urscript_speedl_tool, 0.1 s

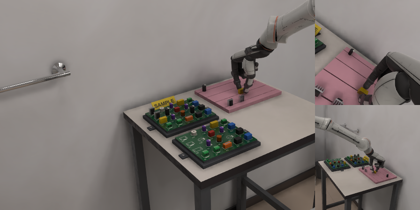R 282 612 1354, -3 100 4, -49 -5 87, 4, tips 21 48 177, 22 85 178, 9 62 105, -14 57 93, -30 56 84. Base. Camera 654, -4 44 90, 100 8 0

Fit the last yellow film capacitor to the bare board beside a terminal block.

speedl(in_tool([0.004, -0.001, 0.005, 0.00, 0.00, 0.00]), a=5)
rq_move(247)
set_thumb([0.000, 0.000, 0.000])
set_index([0.000, 0.000, 0.000])
set_middle([0.000, 0.000, 0.000])
set_ring([0.000, 0.000, 0.000])
set_little([0.000, 0.000, 0.000])
set_base([0.000, 0.000, 0.00])
